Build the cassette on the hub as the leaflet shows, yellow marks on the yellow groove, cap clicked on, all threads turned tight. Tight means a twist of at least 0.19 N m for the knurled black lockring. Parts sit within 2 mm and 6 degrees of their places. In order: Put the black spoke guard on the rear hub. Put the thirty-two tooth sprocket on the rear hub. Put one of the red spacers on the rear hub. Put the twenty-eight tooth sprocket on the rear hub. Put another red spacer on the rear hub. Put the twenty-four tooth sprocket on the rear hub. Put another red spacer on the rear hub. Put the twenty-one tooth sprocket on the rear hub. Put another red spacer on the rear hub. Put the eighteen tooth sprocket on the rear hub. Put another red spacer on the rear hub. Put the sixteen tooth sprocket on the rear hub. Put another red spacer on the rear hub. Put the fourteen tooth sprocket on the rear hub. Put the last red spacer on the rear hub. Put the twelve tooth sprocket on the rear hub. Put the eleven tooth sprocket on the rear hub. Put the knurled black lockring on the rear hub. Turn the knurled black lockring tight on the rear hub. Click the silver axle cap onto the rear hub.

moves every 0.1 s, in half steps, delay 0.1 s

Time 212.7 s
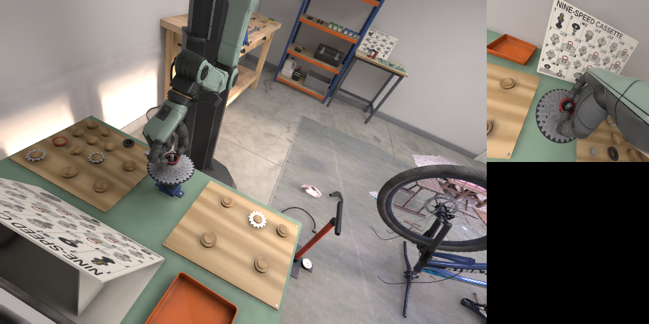C543 R480623369520598495439508421020t523529629i523582631m508553582r487550572e508598474

R501502502490500507500
R501502502489500509500
R501502502490500507500
R500504500
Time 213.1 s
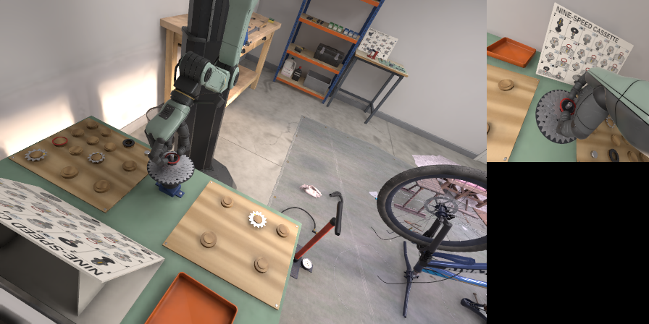C543 R481623369516598489439501421020t523529629i523582631m508553582r487550572e509599478

hold
hold
R500502500
hold
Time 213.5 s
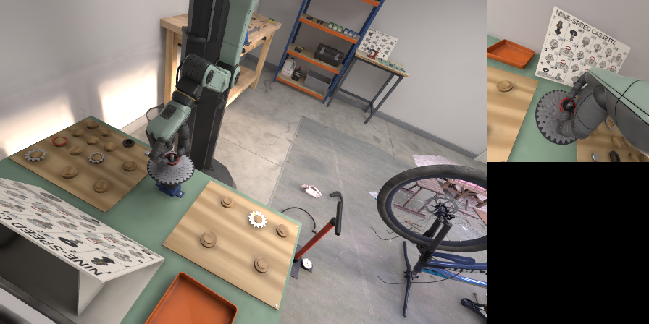C543 R480623368514598487439498421020t523529629i523583631m508553582r487550572e510599480

hold
hold
R500502500
R500506500
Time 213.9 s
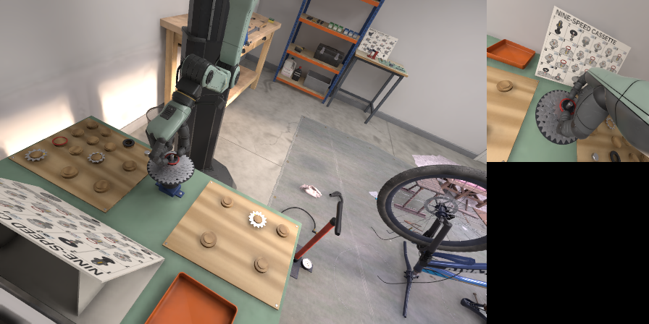C543 R480624369514598487439498421020t523529629i523583631m508553582r487550572e510599480

R500508500
R500508500
hold
R500502500
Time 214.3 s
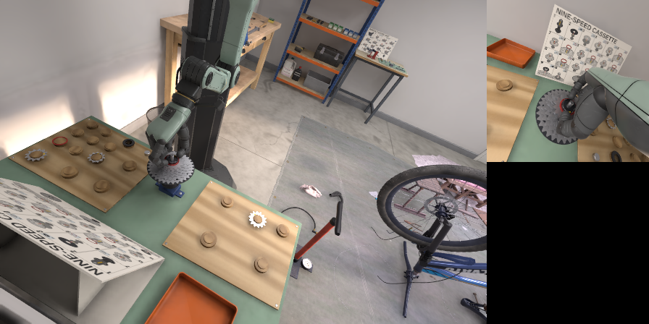C543 R480625368514598487439498421020t523529629i523583631m508553582r487550572e510599480

hold
hold
Rt500501500i500498499r500500501
Ri500499500r500500501
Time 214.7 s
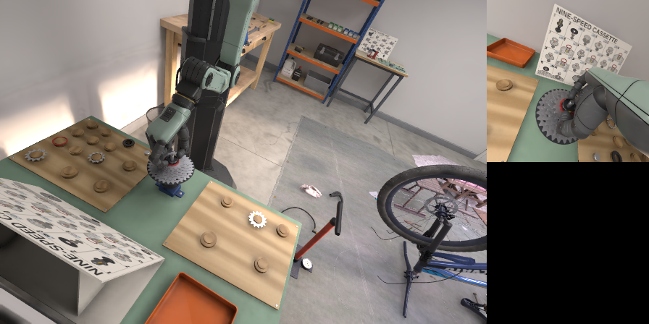C543 R480625368514598487439498421020t523529629i523582631m508553582r487550572e510599480

Rt500499500i500501500r500500499
Rr500500499
Rt500498500i500502500
Rt500498500i500503500m500500501r500500501
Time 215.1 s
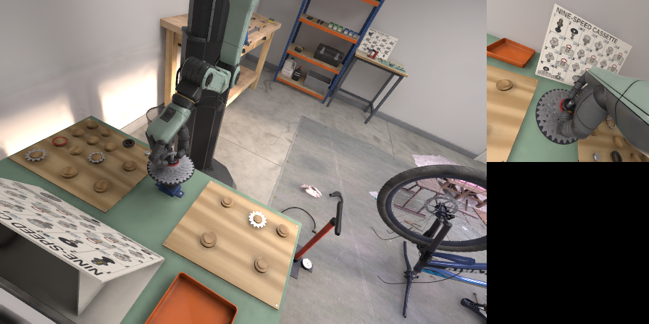C543 R480625368514598487439498421021t523528629i523583631m508553582r487550572e510599480

Rt499495500i499505500m500500504r500499504
Rt499496500m500500506r500499506
Rm500500506r500499506
hold
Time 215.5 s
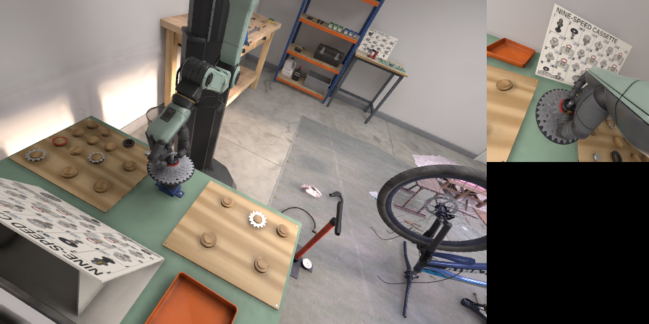C543 R480625368514598487439498421028t522524629i522588631m508552586r487549576e510599480

R500498500m500500502r500500502
R500484500
R500470500
R500466500
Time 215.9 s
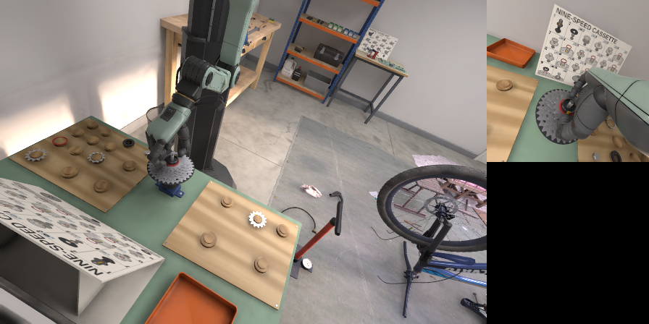C543 R480624368514598487439498421028t522523629i522588631m508552589r487549579e510599480

R500470500
R500482500
hold
hold
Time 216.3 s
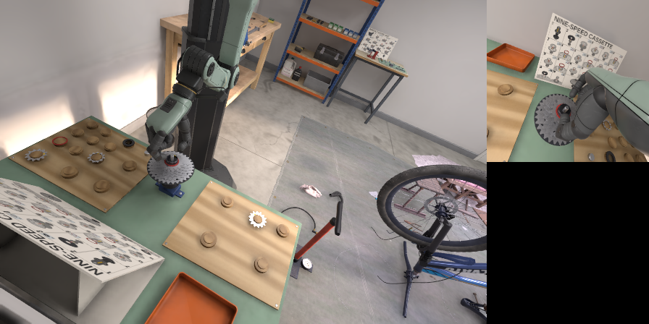C543 R480618368514598487438498421028t522523629i522589631m508552589r487549579e509599478

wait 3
Rt501498504i499504506
Rt501489514i498515515
Rt499476519i497528517
Rt501468514i499530510
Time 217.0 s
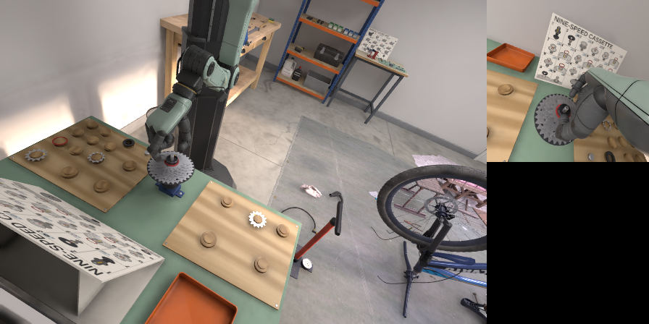C543 R480618369514598487439498421034t522520634i521594638m508552589r487549579e509599478

Rt498476505
Rt498488499i501508499
Rt497496499
hold
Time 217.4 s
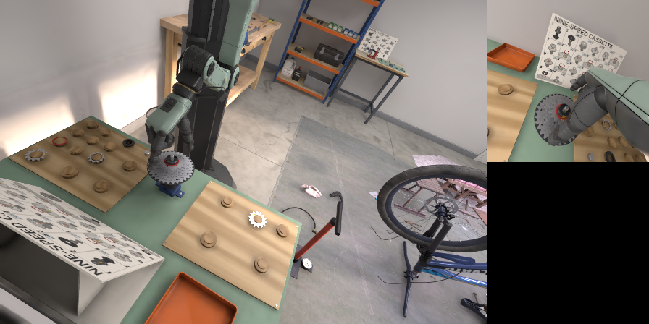C543 R480618369514598487439498421081t521489648i520625648m508552589r487549579e509599478

hold
hold
hold
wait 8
R511490497500496500500t500502501i499490502
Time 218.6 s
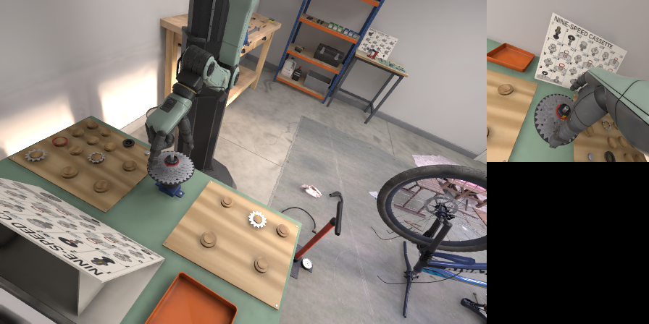C543 R480618369514598487439498421083t519487648i520625648m508552589r487549579e509599478

R527482491500490500500t500506501i499487502
R554500484500482500500t500509501i500485502
R579522478501474498500t500510500i500488500
R587532477499470496500t500510500i500489500
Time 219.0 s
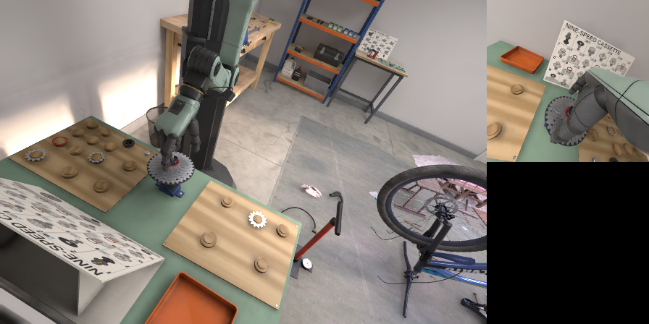C543 R492618365516598489449499414065t519497649i519609650m508552589r487549579e510599477

R590534475499468496500t500511500i500490500
R590534475499470496500t500511500i500490500
R590534475499470496500t500511500i500489500
R590534473499468496500t500511500i500489500
